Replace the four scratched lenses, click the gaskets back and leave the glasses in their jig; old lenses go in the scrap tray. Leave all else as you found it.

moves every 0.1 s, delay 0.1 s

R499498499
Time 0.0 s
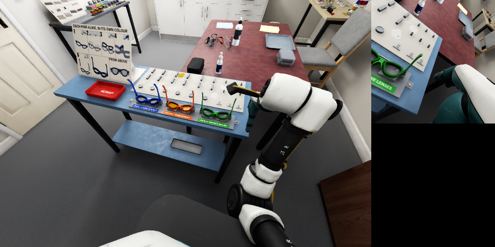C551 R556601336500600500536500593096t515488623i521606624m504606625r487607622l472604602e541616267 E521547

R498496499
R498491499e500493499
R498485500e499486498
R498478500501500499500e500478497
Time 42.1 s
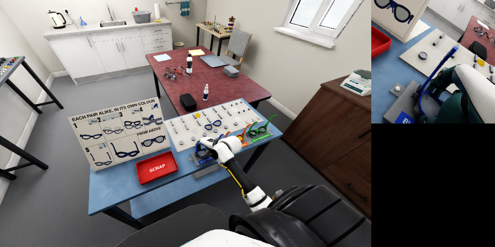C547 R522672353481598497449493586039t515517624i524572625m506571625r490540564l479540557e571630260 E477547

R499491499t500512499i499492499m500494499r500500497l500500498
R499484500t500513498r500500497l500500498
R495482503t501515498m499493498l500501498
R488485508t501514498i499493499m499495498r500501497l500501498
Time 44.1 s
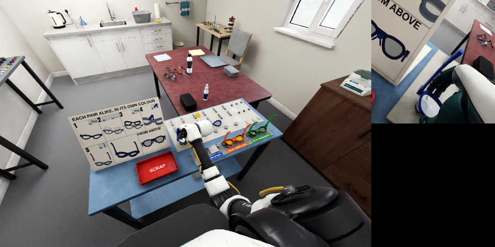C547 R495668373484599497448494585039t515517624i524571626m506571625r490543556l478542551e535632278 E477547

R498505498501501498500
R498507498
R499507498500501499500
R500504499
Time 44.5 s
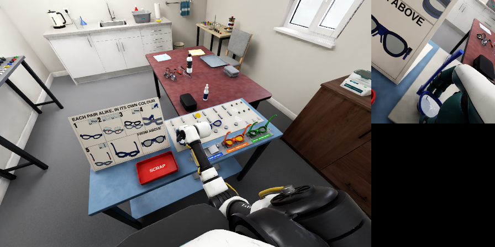C547 R495670373486599498449494586039t515517624i524571626m506571625r490543556l478542551e534633277 E477547

hold
R500500499
hold
hold
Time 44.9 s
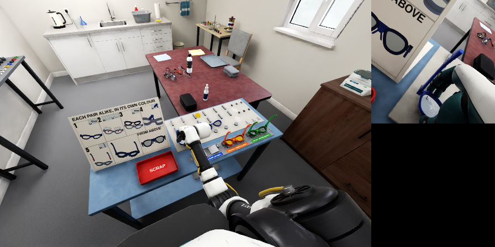C547 R495672373486599498449495586039t515517624i524571626m506571625r490543556l478542551e533633277 E477547

hold
hold
hold
R500498498
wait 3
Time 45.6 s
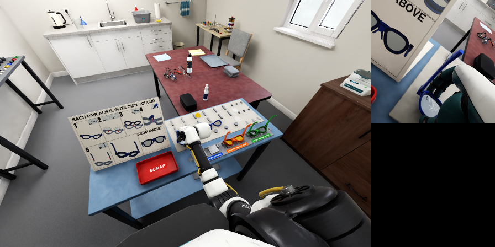C547 R495672372486599498449495586039t515517624i524571626m506571625r490543556l478542551e534633276 E477547

R499498500
R499499501501501500500
R499500501501501501500
R499501500
R499502500
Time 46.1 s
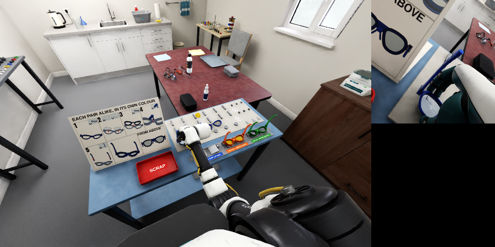C547 R495672373485599498450494587039t515517624i524571626m506571625r490543556l478542551e534633276 E477547

R499501499
R499501499
hold
hold
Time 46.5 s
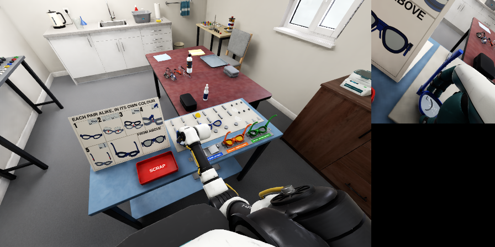C547 R495673373485599498450494587039t515517624i524571626m506571625r490543556l478542551e534633276 E477547

hold
Rt501509499i499495499m500496499
Rt499500500i500499500m500499500
Rt500498500i500502500m500502500
Rt500496500i500504500m500504500
Rt500495500i500509500m500509500r500499502l500499501
Rt500497500r500498506l501497503
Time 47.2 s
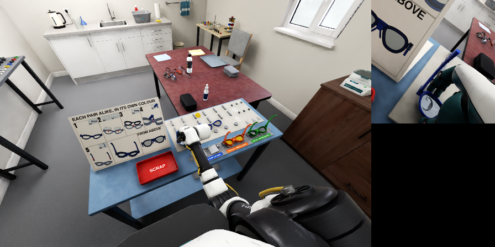C547 R495673373485599499450494587043t515514625i524573626m506572626r490543556l478542551e534633276 E477547

Rt500501500i500504500r500499504l501498505
Rm500501500r500499503
Rr500499505l500500502
Rl500500502
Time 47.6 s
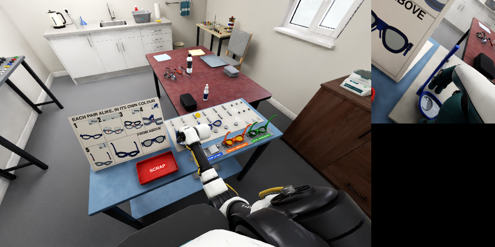C547 R495673373485599499450494587053t515513625i524580626m506580626r490541560l479539555e534633276 E477547

Rr500500504
Rl501500502
hold
R500498499l500500502
R500492499
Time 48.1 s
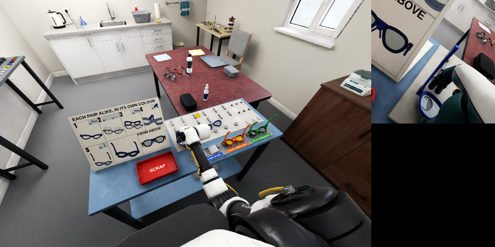C547 R495673373485599499450494587052t515513625i524580626m506580626r490540565l479539558e534633276 E477547

R500485499l500500501
R499481499
R499483499
R499489499
